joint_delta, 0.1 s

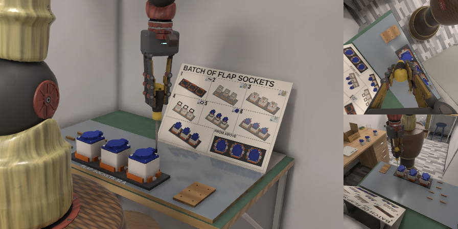R joints -13 7 30 94 0 49 -48, 556 123 253, 0 0 -100, -87 49 0, 31. Torso joints 280. Camera -309 -507 559, 79 53 -31, 57 -82 5

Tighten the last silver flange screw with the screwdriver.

R500503501499498499794491
